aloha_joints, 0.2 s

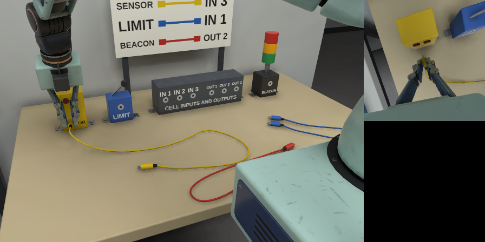R joints -45 66 -24 65 21 40 22, 636 340 866, 26 1 -97, 0 -100 -1, 13. Torso joints 421. Base. Camera -132 315 1250, 82 -31 -48, -36 -93 0
[-0.782, 1.146, -0.420, 1.137, 0.367, 0.703, 0.386, 0.09, 0.421, 0.000, 0.000, 0.000]

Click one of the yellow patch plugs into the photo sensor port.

[-0.771, 1.148, -0.418, 1.130, 0.366, 0.707, 0.378, 0.00, 0.421, 0.000, 0.000, 0.000]
